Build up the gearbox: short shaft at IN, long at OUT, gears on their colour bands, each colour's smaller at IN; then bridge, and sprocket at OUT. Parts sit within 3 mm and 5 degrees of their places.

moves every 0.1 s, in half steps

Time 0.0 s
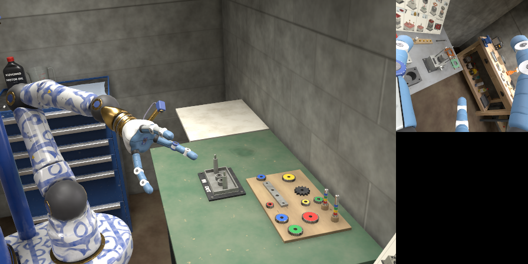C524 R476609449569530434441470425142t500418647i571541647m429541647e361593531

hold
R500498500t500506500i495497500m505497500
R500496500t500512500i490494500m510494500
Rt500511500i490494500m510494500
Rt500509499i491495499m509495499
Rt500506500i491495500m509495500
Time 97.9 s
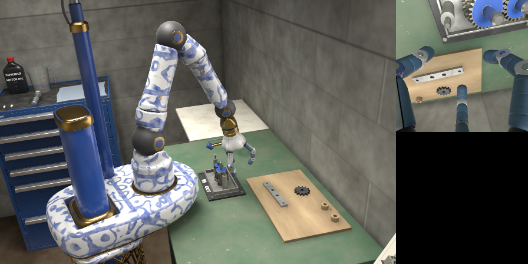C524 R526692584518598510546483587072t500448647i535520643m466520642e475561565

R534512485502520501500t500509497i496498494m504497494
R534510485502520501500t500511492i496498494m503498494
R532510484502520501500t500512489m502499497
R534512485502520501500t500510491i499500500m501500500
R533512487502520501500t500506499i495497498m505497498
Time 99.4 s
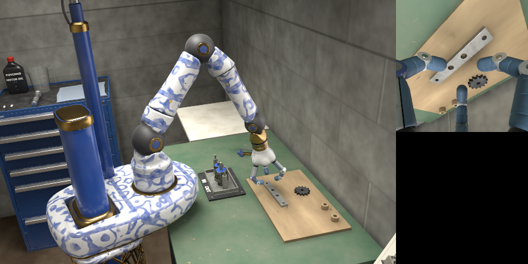C524 R553704572520598506585480548048t500468633i527516632m472516632e496574570

R528520487503520503500e526526510
R525522490500520511500
R519522495499518519500
R514518497497518525500
R509514499494518526500
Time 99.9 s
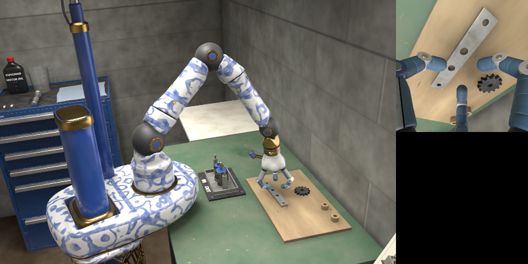C524 R558710569507600503595492531048t500468633i527516632m472516632e504583577

R504508500495512518500
hold
hold
hold
R500518500
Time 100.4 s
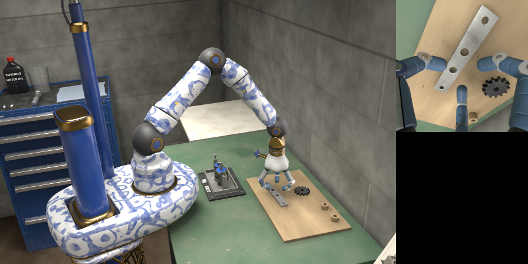C524 R559711569500600501597500526048t500468633i527516632m472516632e505587580

R503536499498502499500
R503536499
R500526500t500502500i498499500m503498500
R500516500t500504500i496498500m505497500
R500508500
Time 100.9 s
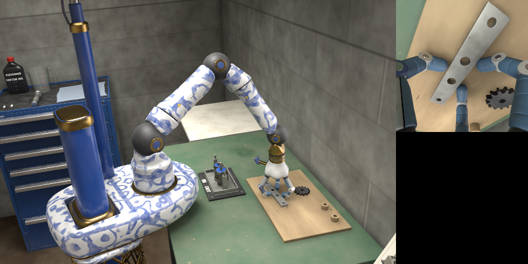C524 R559718569500600500597500525045t500469633i527515632m473515632e509592580

Ri496498500m504498500
Rt500502500i496498500m504498500
Ri496498500m499500500
Rt500501500i496497500m499500500
Ri496497500
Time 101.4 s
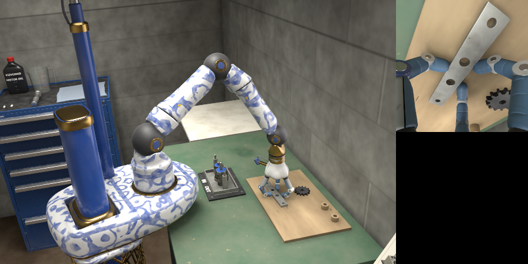C524 R559719569500600500597500525037t500472633i521513633m477514633e509592580

Ri496497500
Rt500503499i498498499m502498499
Rt500506497i496497496m506496497
Rt500508496i493495495m508495496
hold
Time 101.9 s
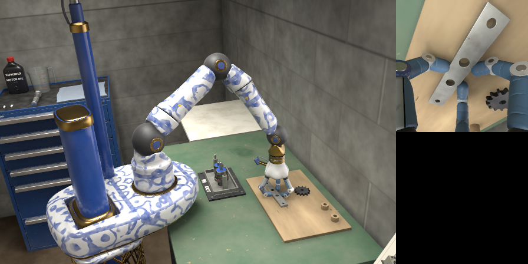C524 R559719569500600500597500525032t500473633i518513632m480513631e509592580

Rt500508497i494493497
Ri496493497m503495498
R500496500i497493497
R500484500
R497468501501500498500
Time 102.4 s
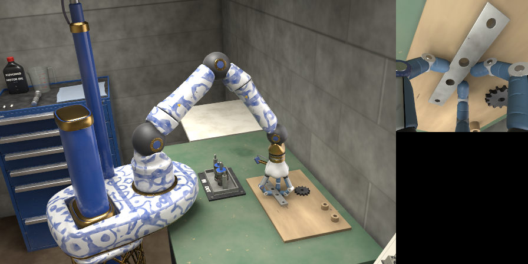C524 R559717569500600500597500525030t500473633i516512632m482512631e509591580

R484456509506500485500
R463446518508500473500t500508496i498492496m501494498
R440438528508502475500
R425436538506502483500
R421438543508502490500
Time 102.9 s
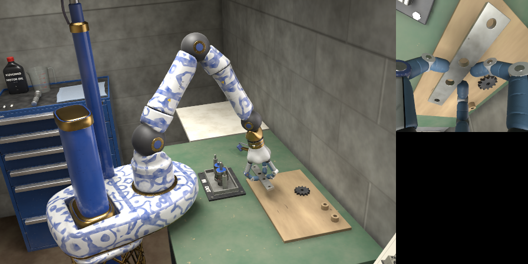C524 R546701577519598506595480524030t500472633i516512631m482512631e492573574

R421442544508502495500
R415446547507502498500i499491497m501495499
R413450548506500500500
R415456549506500502500
R414464550503502508500e421478489
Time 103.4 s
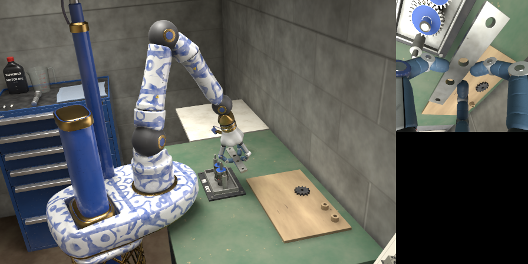C524 R525689588522597512595476522030t500472633i516511632m482512631e468560568

R417478549498502516500e440490507
R430496544491500522500m499494499e465504529
R456516530484502526500e492520559
R478528517479502526500
R493522508486500518500
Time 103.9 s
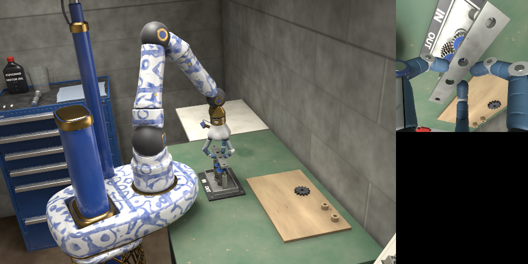C524 R509689598503600502598496521030t500472633i516511632m482512632e460562578

R499510502
hold
hold
Rt500509495i499492497
hold
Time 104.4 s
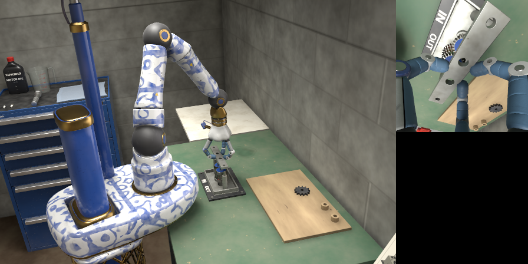C524 R509691598500600500598500521030t500472633i516511632m482512632e461564581

R500500500
R503506499494502500500
R504510500488504498500
R504514501
R500516500
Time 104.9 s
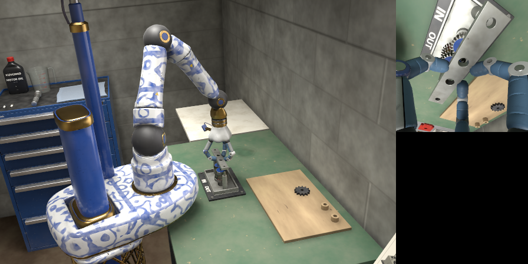C524 R510693598501600495598500520030t500472633i516511632m482512632e461566585

R501518498
R500518500
R500516500
R501516498
R500518500
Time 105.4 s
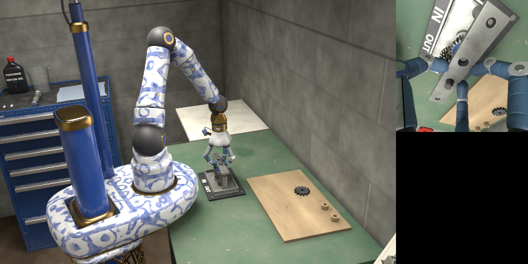C524 R510698597501600495598500520030t500472633i516511631m482511632e463568588

R500518500
R500512500
R500508500t500507497i499496499m500497499
Rt500502499i500498500m500499500
R500500500t500499500i501500500m499500500
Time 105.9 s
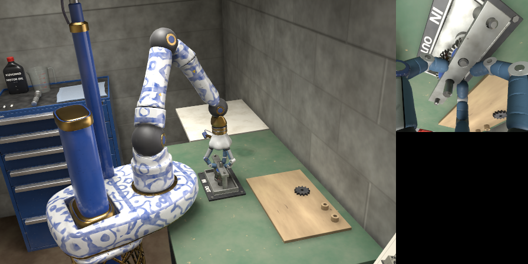C524 R510701598501600495598500520031t500471633i516511631m482512631e465570590

R500498500t500499500i502501500m498501500
R500492500t500498500i502501500
R500476500t500498500i503501500m497501500
R500458500t500496500i506503500m494503500
R500438500t500499500i507503501m494503501
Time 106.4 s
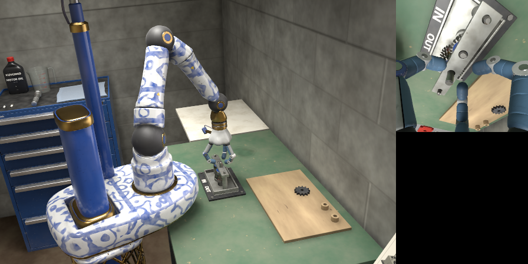C524 R510696598501600495598500520038t500468633i520513632m478513631e462567587

R500430500t500501500i506502501
R500454500
R500484500t500502500
R500498500
hold
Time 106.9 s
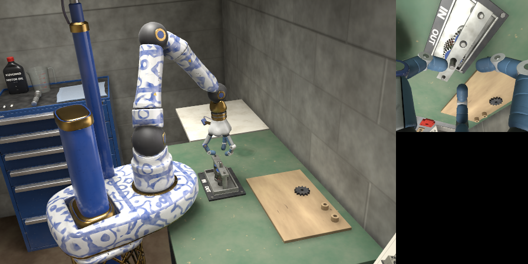C524 R510686598501600495598500520044t500469633i526515632m474516632e458563580

hold
Rt500494505i506503506m494503506
Rt500478513i520511514m481511514
Rt500464514i530517514m470517514
Rt500458507i534520508m466519508
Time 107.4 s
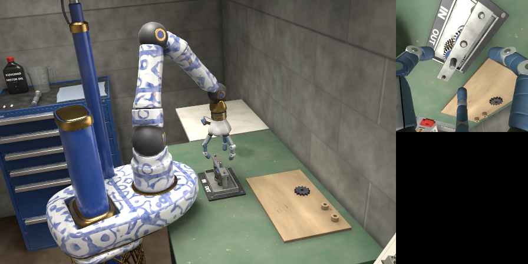C524 R510686598501600495598500520101t500440648i550529648m450529647e458563580

Rt500471501
Rt500485498i515509498m485509498
hold
Ri504502499
hold
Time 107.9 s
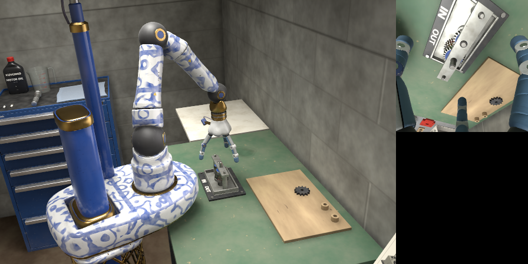C524 R510686598501600495598500520142t500418646i570541647m430541647e458563580

R503498499501498498500t500505500i498498500m502498500
R513492494508490490500t500513500i492495500m507495500
R528486487517482483500t500513500i490494500m510494500
R545488479521480478500t500509500i490495500m510494500
R556496477518478477500t500506500i491495500m510495500
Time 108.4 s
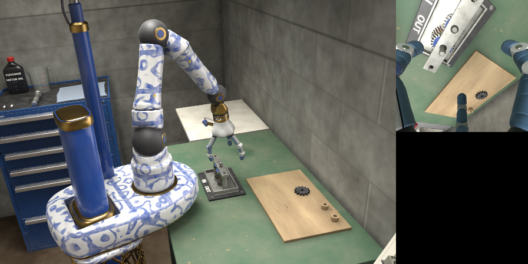C524 R517684595514599508594484531119t500433647i559534647m441534647e459560571

R561502476511480476500t500504500i490495500m510494500
R561506474504480478500t500504500i491495500m510494500
R561508474500480483500t500506500i491495500m510494500
R562510479495480490500t500507500i491494500m510494500
R562512479492480493500t500508500i490494500m510494500
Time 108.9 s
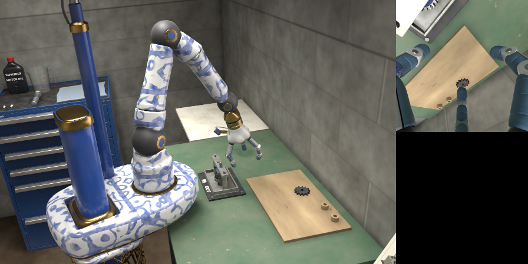C524 R534686589525596513583471549090t500442647i545526647m457525647e469560567

R560512478492480493500t500508500i490494500m510494500
R560514478492480493500t500508500i491495500m504498500
R560514478492482493500t500508500i496498500m504498500
R560516478490482494500t500510500i497498500
R560516478490480494500t500501500i496498499m504498499
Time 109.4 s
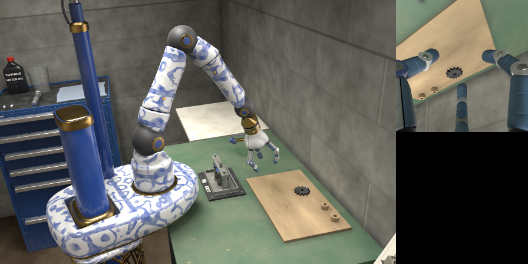C524 R551690583528595510570472565068t500456647i536520647m464521647e482565569

R560518478492480493500t500504499i491495498m509495498
R558518477492482493500t500504500i499500500m501500500
R558520477492482493500t500505500i498499500m502499500
R557522479491480495500i504502501m496502501e545528496
R557524479491480496500e543530499
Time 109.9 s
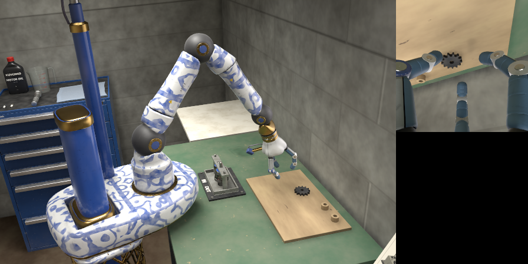C524 R567696577531595508555475579061t500460647i533519647m467519646e495572567

R557524479490480498500e545534500
R555526480491480507500
R554530482489480517500
R549534485487480523500
R541534488488480525500
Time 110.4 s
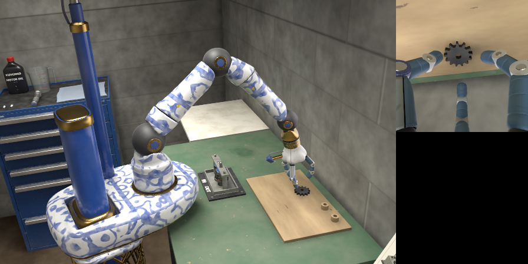C524 R581705571516599503541490591064t500460647i534520647m466520647e509585570

R527530491491480529500
R515524495494480528500
R505512498496488516500
R500504500498496506500
hold
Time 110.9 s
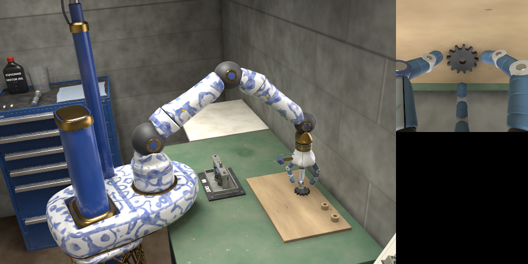C524 R583709570500600500531501595064t500460647i534520647m466520647e518597571

hold
R503508503
R503516503
R504522501501502498500
R502522501t500503500i497499500m503499500
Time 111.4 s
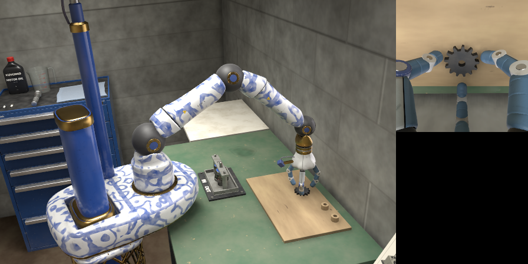C524 R584713571501600500532500595063t500460647i534520647m466520647e519600571

R498516499t500505500i495497500m504497500
R500508500t500505500m504497500
R500504500t500505500i495497500m504497500
Rt500505500i495497500m505498500
Rt500505500i495497500m505498500
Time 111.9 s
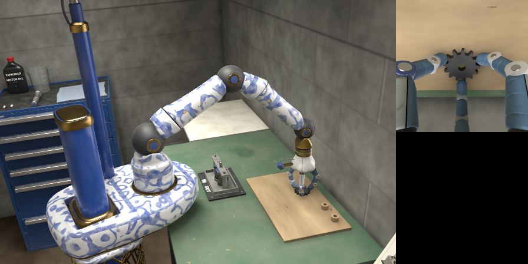C524 R584715571501600500532500595049t500467647i528516647m472516647e520601571

Rt500499500i500500499m502499500
Rt500505498i493496497m506496498
Rt500506498i491495497m507496497
Rt500507498i492495498
hold
Rt500504499i494496498m505497498
Rt500503500i493496498m507497498
Ri492496498m508496498
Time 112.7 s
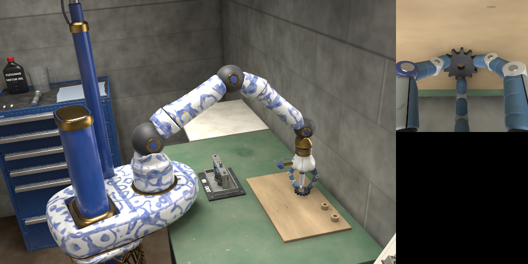C524 R584714571501600500532500595039t500473645i524513646m475514646e519601571

Rt500505499i491495497m509495497
Ri490494496m510495496
Rt500506498i489494496m511494496
Rt500507497i488493495m512494495
Rt500508497i487493494m514493494
R498500499501500498500t500509497i486492494m515492494
R484482502504500484500
R465460508507500471500
R439444515509500465500
